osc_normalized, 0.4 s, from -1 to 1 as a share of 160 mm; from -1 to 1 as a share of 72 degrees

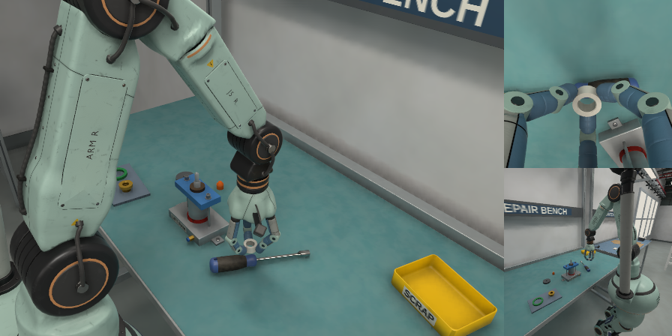R 319 -19 956, -1 1 -100, -46 89 1, 22, tips 0 -20 146, 16 8 146, -16 9 145. Base. Camera -145 -513 1591, 57 61 -55, 74 -67 3

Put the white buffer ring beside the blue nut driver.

[-0.018, -0.185, -0.309, 0.000, 0.000, 0.000, 0.90, 0.000, 0.000, 0.000, 0.000, 0.000, 0.000, 0.000, 0.000, 0.000, 0.000, 0.000, 0.000]
